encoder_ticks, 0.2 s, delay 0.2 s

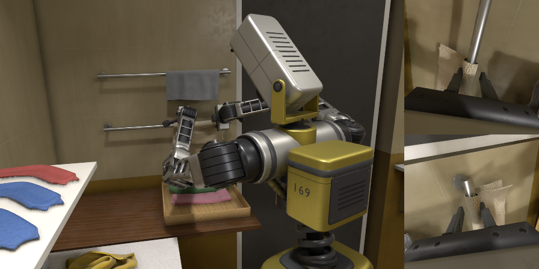R joints 110 25 -110 90 36 -75 7, 658 -154 323, 90 -29 -34, -32 11 -94, 36. L joints 65 -1 -33 69 11 -58 -70, 715 6 324, 90 -27 -34, 32 -11 94, 38. Torso joints 432. Base. Camera -470 559 571, 85 -47 -23, -49 -87 -3
3297,2333,797,3074,2457,1192,2125,36,2788,2037,1674,2838,2178,1388,1256,38,432,0,0,2048

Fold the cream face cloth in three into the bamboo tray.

3306,2338,804,3105,2462,1167,2130,35,2775,2049,1675,2888,2179,1356,1261,37,432,0,0,2048
